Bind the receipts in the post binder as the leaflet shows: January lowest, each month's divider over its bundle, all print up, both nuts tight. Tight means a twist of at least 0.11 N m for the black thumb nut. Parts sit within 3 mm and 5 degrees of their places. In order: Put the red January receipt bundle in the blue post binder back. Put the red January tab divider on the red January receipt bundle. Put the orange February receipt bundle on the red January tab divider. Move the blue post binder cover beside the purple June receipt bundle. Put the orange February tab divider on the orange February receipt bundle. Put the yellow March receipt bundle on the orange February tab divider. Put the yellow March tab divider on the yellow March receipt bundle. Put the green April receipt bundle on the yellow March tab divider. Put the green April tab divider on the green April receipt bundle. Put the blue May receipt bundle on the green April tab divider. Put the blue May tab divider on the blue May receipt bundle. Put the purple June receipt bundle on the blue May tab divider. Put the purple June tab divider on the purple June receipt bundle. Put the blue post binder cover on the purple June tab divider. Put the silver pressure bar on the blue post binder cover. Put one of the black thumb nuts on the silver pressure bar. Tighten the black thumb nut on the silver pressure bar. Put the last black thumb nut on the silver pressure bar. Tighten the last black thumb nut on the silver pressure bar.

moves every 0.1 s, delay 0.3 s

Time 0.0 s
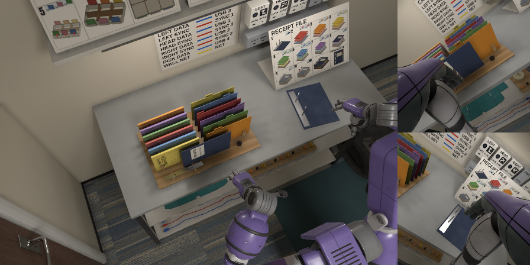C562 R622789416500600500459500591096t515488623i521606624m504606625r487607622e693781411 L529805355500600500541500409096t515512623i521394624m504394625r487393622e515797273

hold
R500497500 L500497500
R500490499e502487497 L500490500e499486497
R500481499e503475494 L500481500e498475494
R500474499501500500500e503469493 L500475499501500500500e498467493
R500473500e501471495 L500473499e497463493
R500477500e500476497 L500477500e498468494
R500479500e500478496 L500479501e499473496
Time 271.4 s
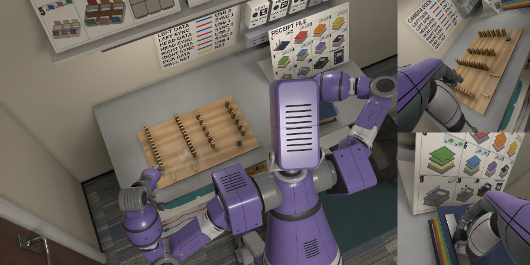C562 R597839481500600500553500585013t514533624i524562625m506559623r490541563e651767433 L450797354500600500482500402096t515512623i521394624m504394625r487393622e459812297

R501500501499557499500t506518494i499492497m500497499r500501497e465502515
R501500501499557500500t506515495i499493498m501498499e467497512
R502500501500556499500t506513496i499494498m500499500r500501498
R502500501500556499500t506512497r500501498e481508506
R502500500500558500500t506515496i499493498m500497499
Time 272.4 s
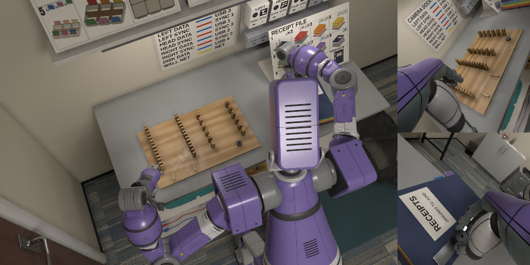C562 R596839482499600500550501414014t513531624i524561625m506559624r490542556e622773445 L450797355500600500482500402096t515512623i521394624m504394625r487393622e459811297

R503500499499557500500t507522493i498489497m500494498
R503500499499558500500t507522492
R503500498500557501500
R503500498500558501500t507519493
R502500498500558501500t507517495i499489497m500495498e547493464
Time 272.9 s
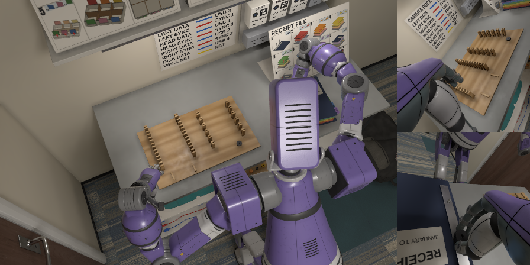C562 R597839482500600501452501412014t514532624i524562625m506560623r490543556e635776442 L450797355500600500482500402096t515512623i521394624m504394625r487393622e459811297

R502500498500558501500t507515495i499490496
R501500497500545502500t506514495m500496498
R500500497500523502500t505513496i499491497
Ri498490497
Rt505518494i498488496m500494497
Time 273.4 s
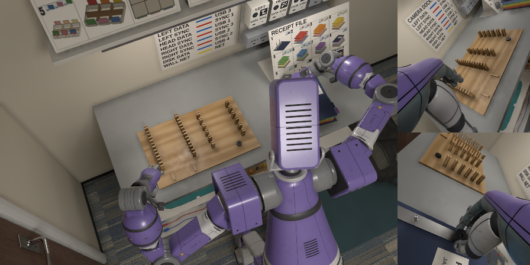C562 R597839482501600500400501496014t515532624i524563626m506560624r490543556e660774427 L450797355500600500482500402096t515512623i521394624m504394625r487393622e459812297

Rt505520493i498487496m500493497
R500500498500498500500t503510497i499493498m500497499
R499500498499494500500t500499500i501500500m500500501
R499500497499481500500i500501500m500501500
R499500497500463499500t500499500i500502500m500502500
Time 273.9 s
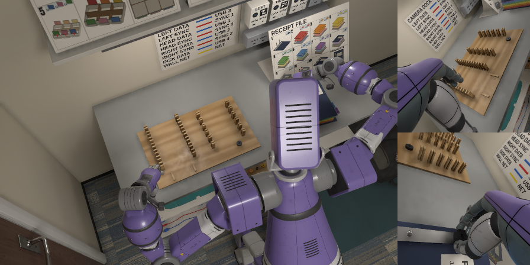C562 R597839482500600501401500516014t515532624i524562625m506560623r490543556e664774423 L450797355500600500482500402096t515512623i521394624m504394625r487393622e459811297

R499501498500449499500t501498500i500502500m500503500
R499501499499446500500t501497500i500503500m500503500
R499500499499444500500t500497500i500503500m500503500
R500500500500444500500t500498500e451501529
R499500501500444500500
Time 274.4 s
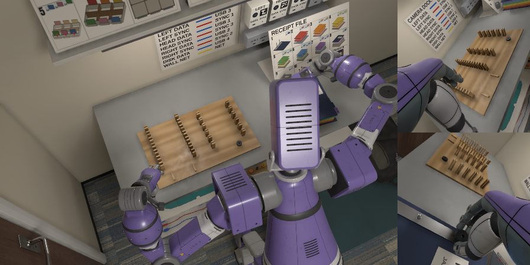C562 R597839481500600501405501468019t515530624i524565625m506562624r490543556e655775431 L450797355500600500482500402096t515512623i521394624m504394625r487393622e459811297

R499500501500445499500
R500500500500445498500m500501501r500498505
R500500500501444499500m500502501r500499505
R500499501501445499500r500499505e482487505
R500499501501445499500t499499500r500499504e490479501
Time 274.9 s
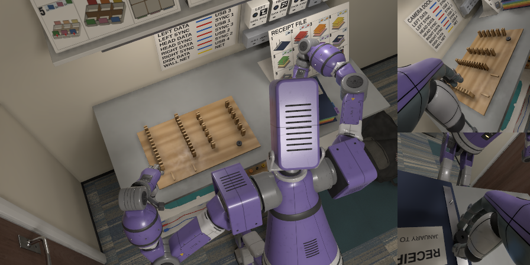C562 R597839481499600500477500403025t516527624i524568626m506565624r490543556e630777443 L450797355500600500482500402096t515512623i521394624m504394625r487393622e459811297

R500500500501444499500r500499504
R500500500500445499500r500499504
R500500500500444499500
R500500500500444500500m500501500e517482492
R500500500500446500500r500500501
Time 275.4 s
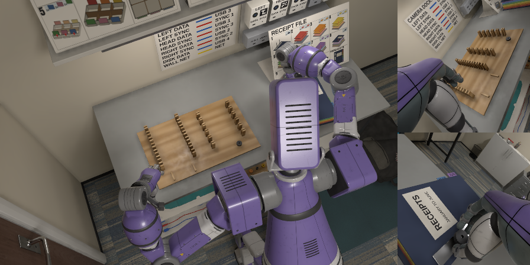C562 R597839481499600500571501429026t515526624i524568626m506567625r490540563e622770445 L450797355500600500482500402096t515512623i521394624m504394625r487393622e459811297

R500499500500446500500
R500500500500445500500
R500500500500446500500e540501481
R500501499500445500500
R500500500500446501500e548513471
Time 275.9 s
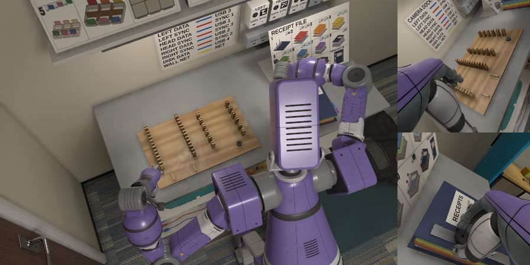C562 R597839481500600500597500524027t515526624i524568626m506568625r490540566e632763441 L450797355500600500482500402096t515512623i521394624m504394625r487393622e459811297

R500499500500457501500
R501500500501479500500
hold
hold
hold
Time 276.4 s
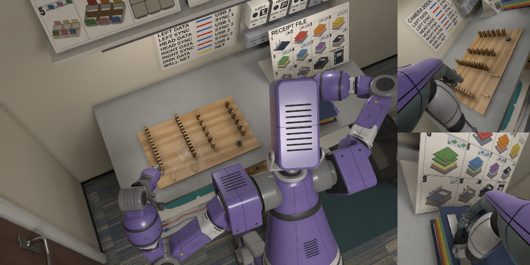C562 R597839481500600500537500593027t515526624i524568626m506568625r490540566e654766431 L450797355500600500482500402096t515512623i521394624m504394625r487393622e459811297

Rt500505500i500494500m500496500
R501500500
Ri500494500m500496500
Rt500504500m500496500
Rt501508498i499495499m500496499r500500499
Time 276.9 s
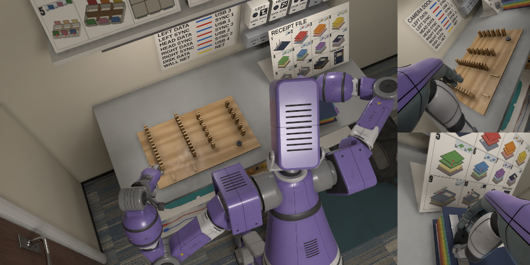C562 R597839481500600501533499595026t515526624i524567626m506567625r490540566e655766430 L450797355500600500482500402096t515512623i521394624m504394625r487393622e459811297

Rt502518494i498490496m500492496r500500497
R500500500499512500500t502521492i498488495m500491495
R500500500499534500500t502521493i498487496m500490496r500500497
R500500501500550500500t502520493i498488496r500500497
R500500500500555500500t503521492i497488496e460501525
R500500500500555500500t504522492r500500497
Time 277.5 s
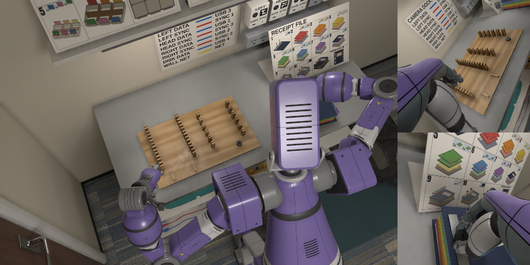C562 R597839481500600500539500592014t515532624i524561625m506562624r490540564e654766431 L450797355500600500482500402096t515512623i521394624m504394625r487393622e459811297

R500500500500556499500
R501500499499556499500t504519494i498490497m499492497r500501497e467503514
R501500499500556500500t504517494i498491497m499493497
R500500499500556500500t503516495i498492497m499494498r500501498e474502509
R501500499500556500500t502514496i498492498m500496499r500501498
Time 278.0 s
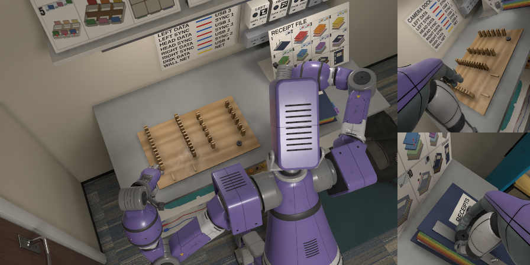C562 R597839481499600500598500519014t514532624i524560625m507562624r490540560e634768442 L450797355500600500482500402096t515512623i521394624m504394625r487393622e459811297

R500500499500556500500t501513496i499493498e487509505
R500500499500556500500t501512496r500501499
R500500499500555500500t501511497i499494498m500498499r500501499
R501500499500555501500t501510497i498495498
R501500500500555501500m500499499
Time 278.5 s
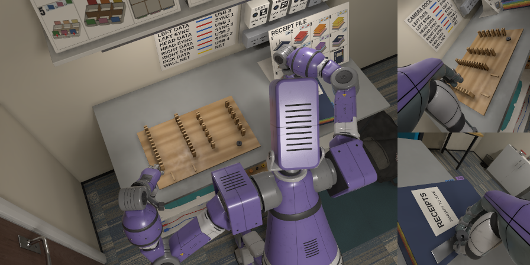C562 R597839481500600500566500425014t515531624i524560626m506561625r490542556e622771445 L450797355500600500482500402096t515512623i521394624m504394625r487393622e459811297

R500500500500555500500e532500488
R500500499500556500500t502514496i499494498m500497499
R500500499501555501500t503517495i499492498m500495498
R500500500501557501500t503519494i499492497m500494498
R500500500501557501500t504519494i498492497
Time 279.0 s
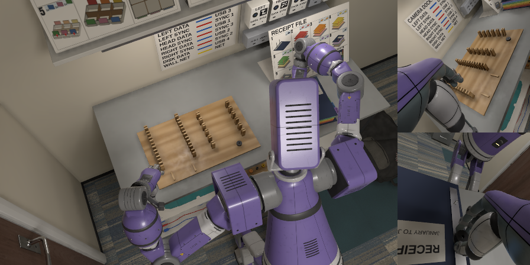C562 R597839481501600500469500405015t514531624i524560625m506562624r490543555e630775443 L450797355500600500482500402096t515512623i521394624m504394625r487393622e459811297

R500500499501556501500t504517495
R500500499501557501500t504516495i498492498m500495498
R499500499501544501500t504515495i498492498
R499499500501521501500
R499500500501506501500t504514496i498493498
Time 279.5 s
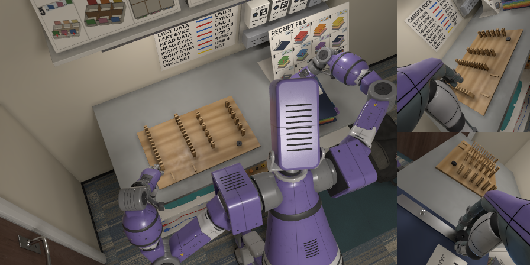C562 R597839481501600499403501476014t514532624i524560625m506561625r490543555e656774430 L450797355500600500482500402096t515512623i521394624m504394625r487393622e459811297

Rt504513496m500496498
Rt504513497m500496499
R499500500501497500500t502506499i499497499m500498500
R499500500501494500500t499500500i501500500m500499500
R500500500500481499500t500499500i500501500m500501500
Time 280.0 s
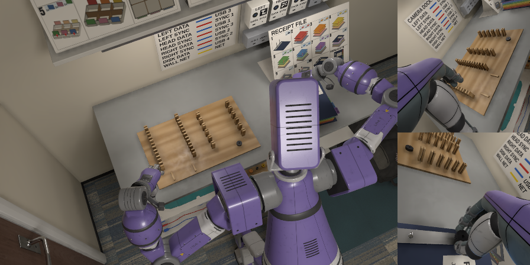C562 R597839481500600499401500517014t514532624i524560626m506561625r490543555e663773423 L450797355500600500482500402096t515512623i521394624m504394625r487393622e459811297

R500501500500463499500i500502500m500502500
R500501500500449500500t500498500i499502500m500503500
R500501500500446500500t500498500i500503500m500503500
R499500500500445500500t500496500i500506500m500504500r500499504e452502534
R499500500500445499500r500499505
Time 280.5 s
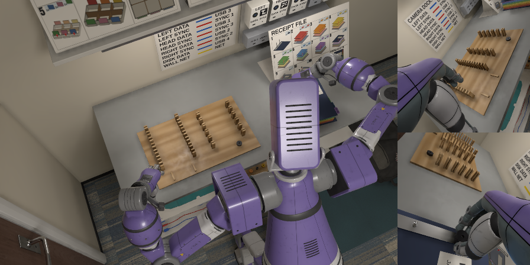C562 R597839481500600500401500487018t515529625i524562626m506563625r490543555e658774428 L450797355500600500482500402096t515512623i521394624m504394625r487393622e459811297

R500499500500444499500t500498500i500503500r500499506
R500500500500445499500r500499506
R500500501500445499500r500499505
R500500501501445498500m501500500r500499504
R501500500501444498500e482488505
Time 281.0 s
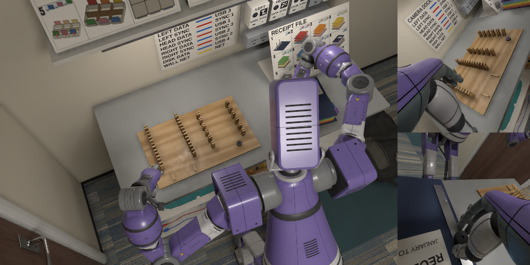C562 R597839481499600500459500409027t515525625i524568626m506567625r490542560e634776442 L450797355500600500482500402096t515512623i521394624m504394625r487393622e459811297

R501500500501444498500
R501499501501445499500
R500499501500444500500
R501500500500444500500
R500500500501446500500
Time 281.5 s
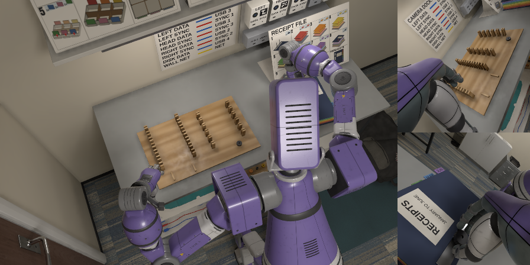C562 R597840481499600500555500416028t515525625i524568626m507567625r490540566e622772445 L450797355500600500482500402096t515512623i521394624m504394625r487393622e459811297

R500500500501445500500e520483491
R500499500500445500500
R500499500500446499500
R500501500500445500500
R500500500500446500500e543507477
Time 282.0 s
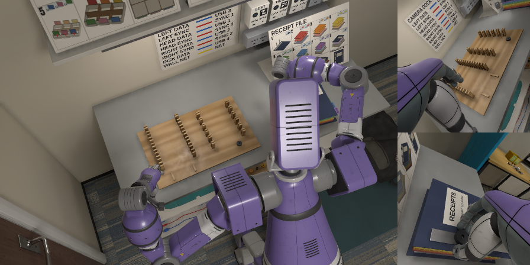C562 R597840481499600500600501504028t515525625i524568626m507567625r490540566e630765442 L450797355500600500482500402096t515512623i521394624m504394625r487393622e459811297

R500500499500446500500
R500500499500457500500
R500499500501478501500
hold
R500500501
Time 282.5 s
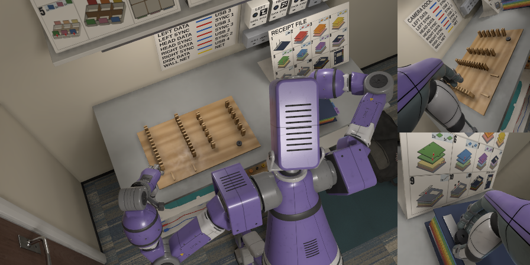C562 R597840481501600500550500587028t515525625i524568626m507567625r490540566e650765433 L450797355500600500482500402096t515512623i521394624m504394625r487393622e459812297

hold
Rt500506500i500493500m500495500
hold
Rt500506500m500495500
Rt501504499i499497499m500499500
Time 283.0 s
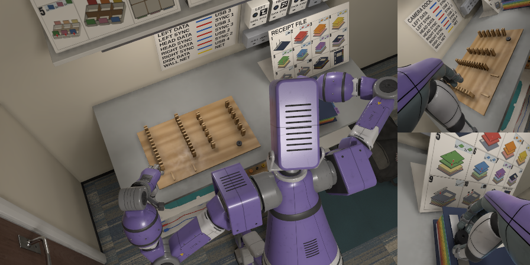C562 R597839481500600501532500595027t515525625i524568626m507567625r490540566e655766430 L450797355500600500482500402096t515512623i521394624m504394625r487393622e459811297

Rt502513496i499493497m499495498r500500498
Rt502521493i498489496m499491496r500500497
R500500500499512500500t502519493
R500500500499534500500t502520493i498489496r500500497
R500500501500551500500t502516494i498490497m500494497r500500497
R500500500500557499500t502514496i499491498m500495498
R501500500500556499500t503516494i499491497m500494497r500500497
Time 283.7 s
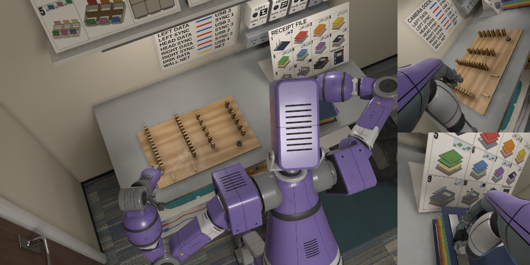C562 R597839481499600500538500592015t514532624i524562625m506562625r490540563e654766431 L450797355500600500482500402096t515512623i521394624m504394625r487393622e459811297

R501500500499556499500t503519493i498490496m500493497
R500500500499556500500r500501497e467502514
R500500500500556500500t503520493
R500500499500556499500t504523492i498488496m499492497r500501498e474501508
R501500499500555500500t504524491i498487496m499491496r500501499
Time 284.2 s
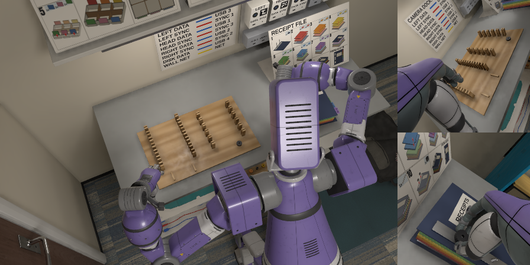C562 R597840481500600500598500519015t514531624i524561625m506561624r490540559e634769442 L450797355500600500482500402096t515512623i521394624m504394625r487393622e459811297

R501499500500555500500
R501500499500556500500t503523491r499501499e496511502
R500500499500556500500t503522492i498489496m500493497
R500500499500556500500t503520493m500494498
R501500499500556501500t503519494i499490497m500495498
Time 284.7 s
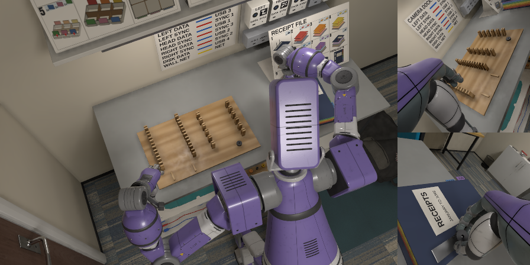C562 R597840481500600500567500426014t514532624i523561625m506561624r490542556e622771445 L450797355500600500482500402096t515512623i521394624m504394625r487393622e459811297

R501500499500555501500t503518494i499491497m500496498
R500500499500556500500t503517494i499492497
R500500499500557500500t503516495i498493497m500496498
R500500499501556501500m499497499
R500500499501555501500t504519493i498491497m499495498
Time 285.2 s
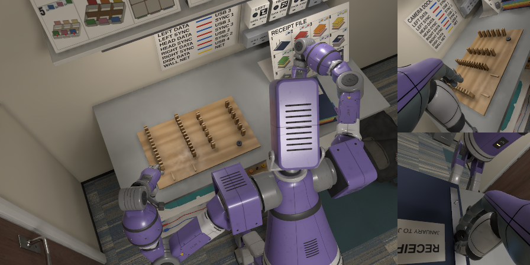C562 R597840481500600500471500404014t514531624i524561625m506561624r489543556e630775443 L450797355500600500482500402096t515512623i521394624m504394625r487393622e459811297

R500500499501556501500t505523492i498490497m499493497
R500500499501556500500t505524491i498488496m500492497
R499499499501544501500t505525490i498487495m500491496e529493471
R499499499502521502500i498486495
Rt505524491i498487495
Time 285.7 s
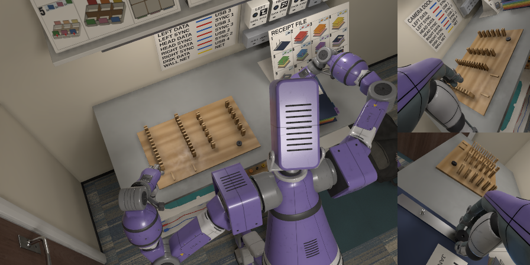C562 R597840481501600499403501476014t514532624i523561625m506561624r489543556e656774430 L450797355500600500482500402096t515512623i521394624m504394625r487393622e459812297

Rt505523492m500492497
Rt505522492i498488496m500493497
R498500499500497500500t502511497i499494499m500496499
R498500500500494500500t500501500i500500501m499500500
R498500500501481499500t500499500i500501500m500501500
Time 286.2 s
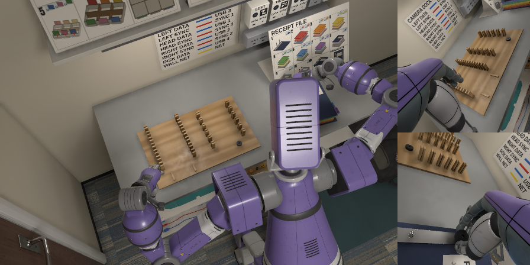C562 R597840481500600500401500517014t513532624i523561625m506561624r489543556e663773423 L450797355500600500482500402096t515512623i521394624m504394625r487393622e459811297

R498500499501462499500i500502500m500502500
R499501500500449500500t500499499i500502499m500503500
R499501501500444500500t500499500i500503500m500503500
R499500500501444500500t499498500i500503500m500503500e453501533
R499500500501443500500t499498500m500501500
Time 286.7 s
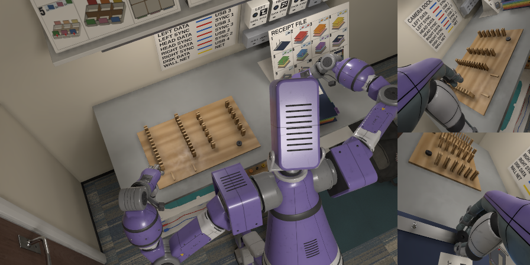C562 R597839481501600500401500489018t514529624i523563626m506562624r489543556e658774428 L450797354500600500482500402096t515512623i521394624m504394625r487393622e459811297

R500499500500444499500t499499499
R500500500500444499500t500499500i500501500m500501500r500499503
R500500500500444499500t501500500r500499505
R500501500500443499500i500501500m501502501r501498506
R500500500501443499500r501499506
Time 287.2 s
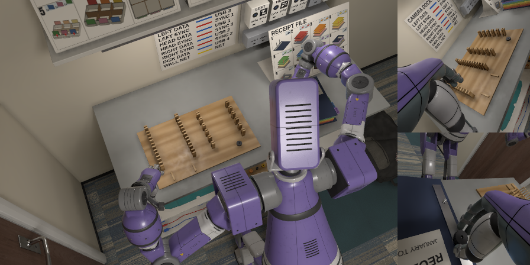C562 R596840481499600500458500409024t513526624i523566625m506565624r489543556e634776442 L450797355500600500482500402096t515512623i521394624m504394625r487393622e459811297

R500500501501444499500i500501500r501499505e491487502
R501499501501443499500t501500501
R500500500500443499500r500500502
R500500500500446499500
R500500501500446500500e517485494
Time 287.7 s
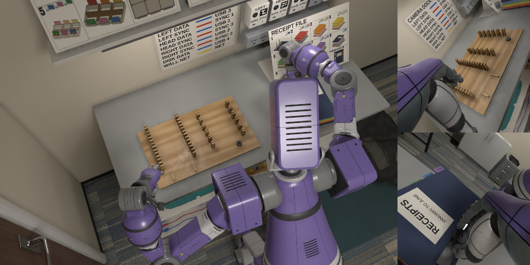C562 R596840481499600500554501416026t514526624i523567625m507567625r490540564e622773445 L450797355500600500482500402096t515512623i521394624m504394625r487393622e459811297

R500500500500446500500
R500500499500445500500
R500500500500446500500e531488485
R500500500500445500500
R500500499500445500500e545505476
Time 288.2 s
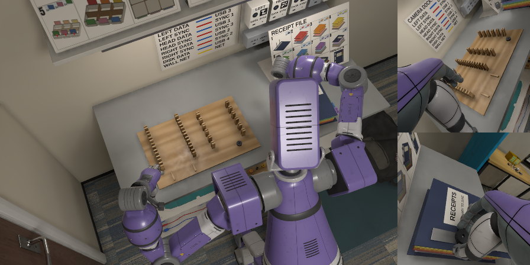C562 R596840481500600500600500504026t515526625i523568626m507567625r490541566e629765443 L450797355500600500482500402096t515512623i521394624m504394625r487393622e459811297

R500500499500445501500
R501500500500457501500
R501499500501478500500
hold
hold
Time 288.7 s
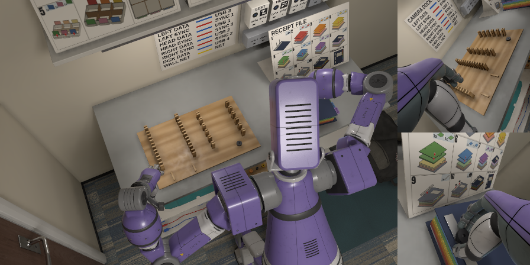C562 R596840481500600499550500587026t515526625i523568625m507567625r490541566e650765433 L450797355500600500482500402096t515512623i521394624m504394625r487393622e459812297

hold
Rt500506500i500495500m500495500
hold
Ri500495500m500495500
Rt500504498i500499499m500498499
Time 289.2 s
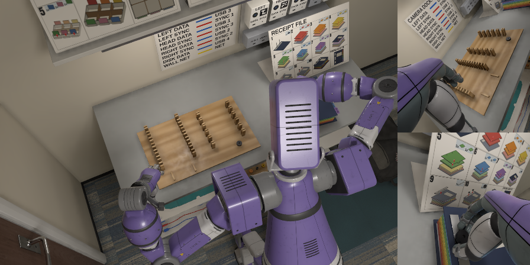C562 R596839481500600500532500595026t515526625i523568625m507567625r490541566e654766430 L450797355500600500482500402096t515512623i521394624m504394625r487393622e459811297

Rt501512496i499496498m499495497r500500498
Rt502520493i499492497m499491496r500500497
R500500501500512500500t502523491i499490497m499489495
R500500501500534500500t502522492r500500497
R500500501500551500500t502523491m500489495r500500497
R500500500500557500500t502525490i498490497m500488495
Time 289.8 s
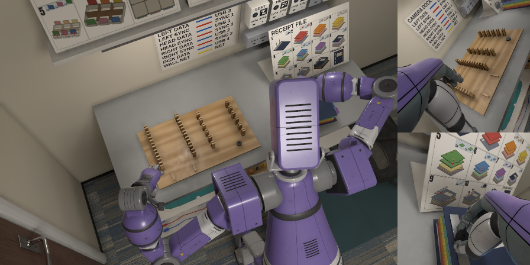C562 R596840481500600500534500594015t515533624i523562624m506563625r490541563e654766430 L450797355500600500482500402096t515512623i521394624m504394625r487393622e459811297

R501500500499557500500t503527488i498489496m500487494r500500497
R501500500499556500500t503527489i498488496m499486494
R500500499499557499500t503526489i498489496r500501497e464502515
R500500499500556499500t502524491i498490497m499487495
R500500499500555500500t501522492i498491497m499489496e475501508
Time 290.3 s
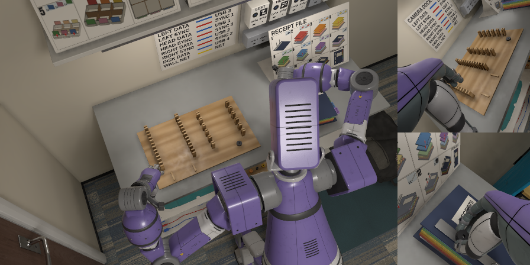C562 R596840482499600500596501529013t515533624i524561625m507563625r490541559e637767440 L450797355500600500482500402096t515512623i521394624m504394625r487393622e459811297

R500500498500555500500t501520493i498492497r499501499
R500500499500557500500t500519493m499491496
R500500499500555500500t500518494i499493498r500501499e496512502
R500500499500554500500t500517494i499494498r500501499
R499500499500555501500t500518494i499493498
